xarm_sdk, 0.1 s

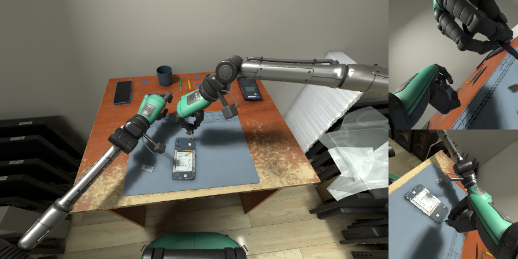R 468 9 847, 8 -7 -99, -8 99 -7, 0, tips 13 38 125, 21 48 122, 4 53 122, -9 33 67, -19 34 62. L 590 99 824, 73 -26 -63, -52 38 -76, 10, tips 17 -29 107, 18 -65 108, 6 -43 74, -10 -40 66, -21 -40 60. Base. Head 0 44. Camera 148 0 1258, 60 0 -80, 0 -100 0
right.set_servo_cartesian([468.2, 8.8, 847.3, -175.8, 4.0, -175.0])
right.set_gripper_position(0)
right.move_thumb(13.2, 37.9, 124.6)
right.move_index(20.6, 48.1, 122.5)
right.move_middle(4.2, 53.5, 122.4)
right.move_ring(-8.8, 32.7, 67.4)
right.move_little(-19.3, 34.1, 62.2)
left.set_servo_cartesian([590.4, 98.8, 823.9, -129.7, 8.2, -116.4])
left.set_gripper_position(92)
left.move_thumb(17.3, -28.9, 106.6)
left.move_index(17.7, -65.4, 108.1)
left.move_middle(5.9, -43.2, 73.9)
left.move_ring(-9.7, -39.9, 65.8)
left.move_little(-20.9, -39.5, 59.5)
base.move(0.0, 0.0, 0.0)
head.move(0.1, 43.9)

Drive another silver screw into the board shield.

right.set_servo_cartesian([469.2, 9.6, 846.9, -175.8, 3.9, -183.6])
right.set_gripper_position(4)
right.move_thumb(11.0, 46.1, 121.7)
right.move_index(20.3, 46.6, 122.0)
right.move_middle(4.7, 49.0, 120.3)
right.move_ring(-9.0, 32.6, 66.8)
right.move_little(-18.3, 34.2, 62.6)
left.set_servo_cartesian([590.4, 98.8, 823.8, -129.8, 8.3, -116.4])
left.set_gripper_position(91)
left.move_thumb(17.3, -28.4, 106.8)
left.move_index(17.8, -64.7, 108.0)
left.move_middle(5.8, -43.3, 74.1)
left.move_ring(-9.7, -40.3, 65.1)
left.move_little(-20.7, -39.5, 59.7)
base.move(0.0, 0.1, 0.0)
head.move(0.2, 43.9)
